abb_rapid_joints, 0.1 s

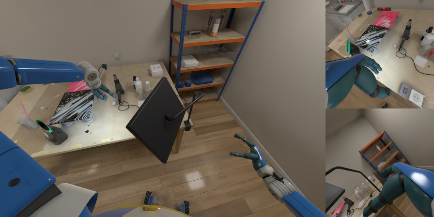R joints -10 58 -28 93 22 30 110, 476 -294 335, 37 93 -9, 93 -37 1, 96, tips 15 -12 123, 21 106 124, 4 106 125. L joints 81 85 -103 92 -96 54 -59, 590 443 426, 24 -43 -87, -10 -90 42, 58, tips 15 -11 125, 21 -84 126, 4 -83 125. Torso joints 883. Base. Camera 130 11 913, 66 14 -74, 21 -98 0
T_ROB_R: MoveAbsJ [-10.3,58.2,-28.5,93.3,21.9,30.4,110.4], vmax, fine, tool0;
T_ROB_R: g_MoveTo 96.0;
T_ROB_R: Set_thumb [15.0,-12.0,123.1];
T_ROB_R: Set_index [21.2,105.6,124.3];
T_ROB_R: Set_middle [4.0,106.3,125.3];
T_ROB_L: MoveAbsJ [81.2,85.1,-102.9,92.4,-96.3,53.6,-59.0], vmax, fine, tool0;
T_ROB_L: g_MoveTo 57.7;
T_ROB_L: Set_thumb [15.2,-10.7,124.6];
T_ROB_L: Set_index [21.1,-83.5,125.6];
T_ROB_L: Set_middle [4.2,-83.3,125.5];
Set_torso [883.3];
Set_base [0.0,0.0,0.0];

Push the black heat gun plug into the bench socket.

T_ROB_R: MoveAbsJ [-10.1,58.1,-28.6,93.1,21.9,30.4,110.5], vmax, fine, tool0;
T_ROB_L: MoveAbsJ [81.1,84.8,-102.9,92.0,-96.1,53.6,-59.1], vmax, fine, tool0;
T_ROB_L: g_MoveTo 57.4;
T_ROB_L: Set_thumb [15.4,-10.5,124.6];
T_ROB_L: Set_index [21.0,-83.0,124.7];
T_ROB_L: Set_middle [4.2,-83.1,125.4];
Set_base [-0.1,50.3,-6.5];
